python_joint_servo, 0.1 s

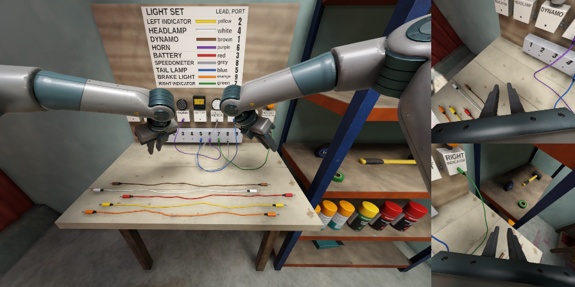R joints 127 17 -121 101 -84 102 -54, 620 -219 150, 21 -64 -74, -85 -49 19, 22. L joints 122 33 -114 112 -98 92 -61, 645 249 123, 41 40 -82, 71 -71 1, 23. Torso joints 519. Base. Camera 146 0 448, 86 -1 -51, -1 -100 0
right.servo_j([2.208, 0.302, -2.106, 1.768, -1.460, 1.785, -0.941])
right.gripper.move(0.022)
left.servo_j([2.135, 0.573, -1.985, 1.947, -1.708, 1.608, -1.070])
left.gripper.move(0.023)
torso.move(0.519)
base.move(0.000, 0.000, 0.000)

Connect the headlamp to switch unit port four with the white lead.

right.servo_j([2.193, 0.263, -2.089, 1.796, -1.339, 1.792, -0.644])
left.servo_j([2.162, 0.660, -2.048, 1.983, -1.678, 1.682, -0.931])
